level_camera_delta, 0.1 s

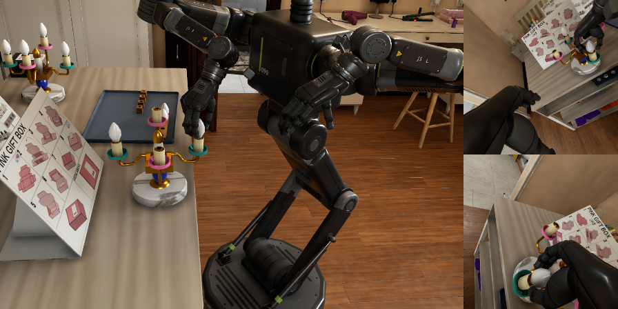R -58 590 1083, -4 100 1, -59 -2 -81, 32, tips 16 23 124, 24 70 125, 6 71 126, -10 43 56, -22 42 51. L 197 469 900, -1 100 0, 97 1 23, 96, tips 15 12 123, 21 -106 124, 4 -106 125, -13 -107 122, -28 -104 102. Base. Camera 1652, 3 52 85, 100 -5 0

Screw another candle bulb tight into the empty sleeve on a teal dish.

R500499500501447499501t499499500i500500500m500501499r500499504l500499503 L500500500500500500500 B500500500
